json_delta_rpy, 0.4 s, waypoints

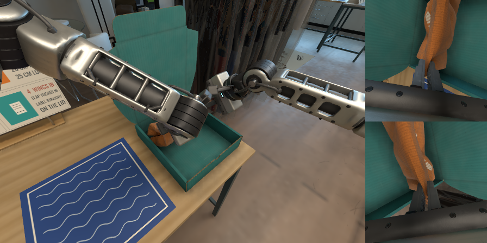R 558 -27 957, 39 55 -74, 55 50 67, 7. L 456 75 957, 63 28 -72, -55 -50 -67, 7. Base. Head 5 45. Camera 121 7 1302, 70 6 -71, 9 -100 0

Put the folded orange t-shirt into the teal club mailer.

{"right": {"position": {"x": -58.2, "y": -58.4, "z": -57.4}, "rotation": {"roll": -4.5, "pitch": 5.2, "yaw": -0.3}}, "left": {"position": {"x": -57.9, "y": -58.0, "z": -57.0}, "rotation": {"roll": -5.0, "pitch": 5.1, "yaw": -0.1}}, "head": {"pan": -0.1, "tilt": 0.0}}
